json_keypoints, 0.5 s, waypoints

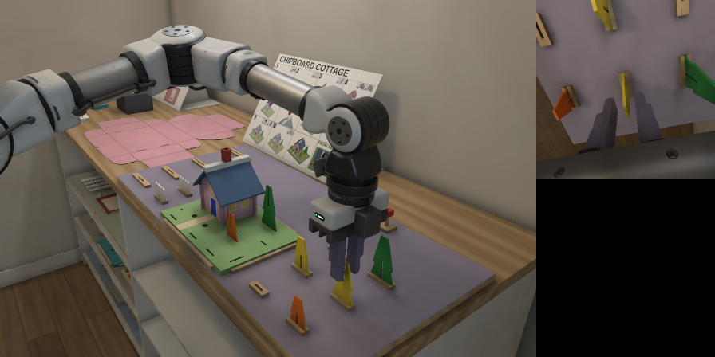R 671 -284 85, 0 0 -100, 100 1 0, 22. Base. Camera 270 -667 481, 51 75 -42, 82 -57 -1
{"arm": {"points": [671.0, -283.7, 204.5, 649.8, -284.1, 84.5, 691.9, -283.7, 84.5]}, "base": [0.0, 0.0, 0.000]}

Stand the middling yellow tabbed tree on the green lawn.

{"arm": {"points": [671.2, -283.5, 204.2, 660.9, -283.8, 84.3, 681.0, -283.6, 84.2]}, "base": [0.1, -0.1, 0.000]}
